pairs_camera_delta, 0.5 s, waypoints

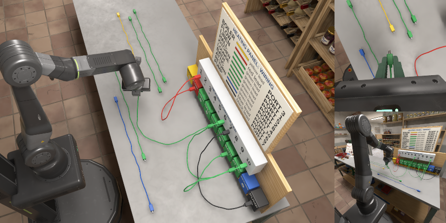R -124 -97 1268, 0 12 99, 100 1 -1, 13. Base. Camera 1178, 0 -52 -85

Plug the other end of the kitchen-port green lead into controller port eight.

position x=+121 y=+104 z=-120 rotation rx=-0.2 ry=+16.8 rz=+27.6 grip=-13 | base forward=+0 left=+0 turn_left=+0.0
